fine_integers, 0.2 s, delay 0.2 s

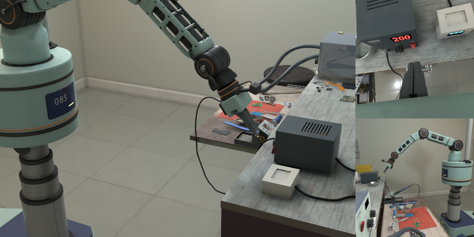R 857 -32 911, 58 1 -82, 2 -100 0, 0. Camera 1214 -1195 1490, -42 81 -40, 89 45 -2
85681,-3225,91075,-29883,-341,-9462,0

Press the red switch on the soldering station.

89145,-2902,85475,-29937,-82,-9471,0
